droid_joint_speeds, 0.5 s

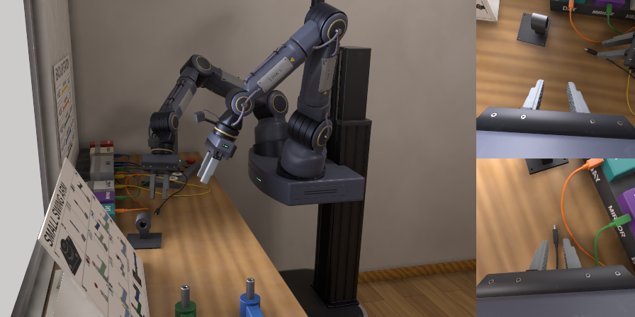R joints -21 71 25 68 -38 40 -16, 532 207 49, 14 42 -90, 95 -32 0, 25. L joints 32 5 14 123 -27 23 0, 419 336 142, 44 0 -90, 1 -100 0, 40. Torso joints 430. Base. Camera 645 1603 548, -24 -93 -27, -97 24 1

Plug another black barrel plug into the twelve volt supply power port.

[-0.03, 0.14, -0.03, -0.11, -0.01, -0.04, -0.01, 0.77, 0.00, 0.00, 0.00, 0.00, 0.00, 0.00, 0.00, 0.64, 0.000, 0.000, 0.000, 0.000]
